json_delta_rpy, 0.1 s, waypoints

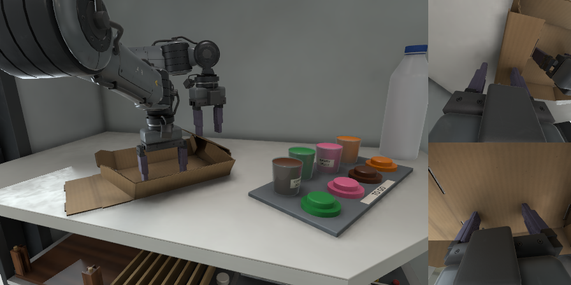R 184 29 15, 0 1 -100, 99 13 0, 94. L 333 82 106, 0 0 -100, -99 -14 0, 53. Base. Camera 70 -589 265, 37 89 -27, 92 -39 -3

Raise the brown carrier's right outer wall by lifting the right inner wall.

{"right": {"position": {"x": -1.6, "y": -3.7, "z": -12.0}, "rotation": {"roll": -0.4, "pitch": 0.3, "yaw": -0.4}}, "left": {"position": {"x": -1.8, "y": -1.2, "z": -0.3}, "rotation": {"roll": 0.2, "pitch": 0.3, "yaw": -0.1}}, "base": {"forward": -0.2, "left": 0.1, "turn_left": 0.0}}
